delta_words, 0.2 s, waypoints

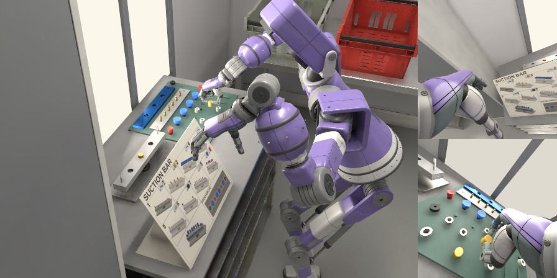R 3 1180 1748, -1 100 0, -94 0 35, 6, tips 18 31 107, 18 61 109, 6 44 66, -10 41 59. L 23 812 983, 0 100 0, 100 0 2, 96, tips 15 12 123, 21 -106 124, 4 -106 125, -13 -107 122. Base. Camera 2033, 0 62 79, 100 0 0

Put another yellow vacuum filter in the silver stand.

R left 24 up 36 near 27 tipaway 0 close 6t500504498i501492496m500501497r500501499 L right 0 tipaway 0 B500500500
